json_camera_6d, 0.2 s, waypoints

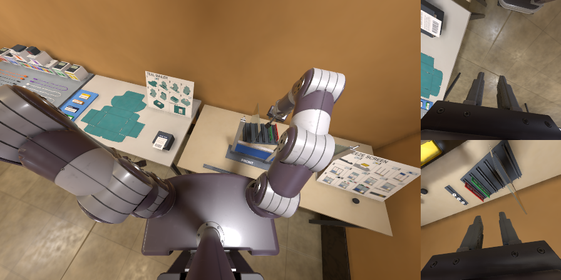R 384 -135 847, 25 6 97, -85 -47 25, 34. L -383 158 649, -22 43 88, 1 90 -44, 28. Base. Head 0 62. Camera 1777, 0 -47 -88
{"right": {"position": [0.384, -0.135, 0.847], "rotation": [-0.464, 0.883, 0.065, -0.851, -0.465, 0.245], "gripper": 0.034}, "left": {"position": [-0.383, 0.158, 0.649], "rotation": [0.976, 0.084, 0.203, 0.014, 0.899, -0.438], "gripper": 0.028}, "base": [0.000, 0.000, 0.000], "head": [-0.001, 1.081]}

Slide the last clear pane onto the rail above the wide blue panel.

{"right": {"position": [0.370, -0.145, 0.871], "rotation": [-0.338, 0.941, 0.013, -0.926, -0.335, 0.176], "gripper": 0.034}, "left": {"position": [-0.383, 0.159, 0.649], "rotation": [0.975, 0.084, 0.203, 0.014, 0.899, -0.438], "gripper": 0.028}, "base": [0.000, 0.000, 0.000], "head": [0.001, 1.079]}
